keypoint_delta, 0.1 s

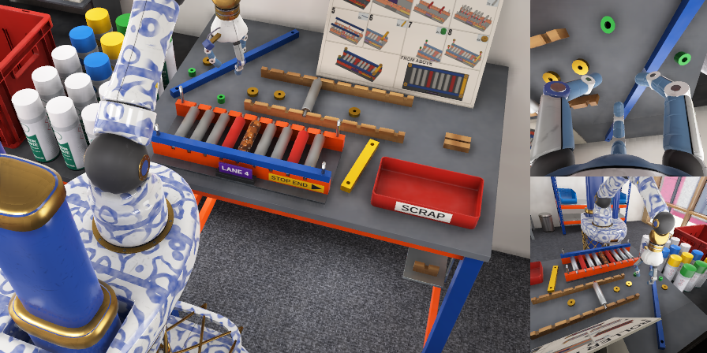R -95 1008 1287, 2 100 1, -47 0 88, 55, tips 0 -35 146, 31 18 147, -30 18 147. Base. Camera 1077, -1 75 66, 100 1 0

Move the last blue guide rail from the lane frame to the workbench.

R504490443489500497511501497t500499500i500500500m500500500 B500500500
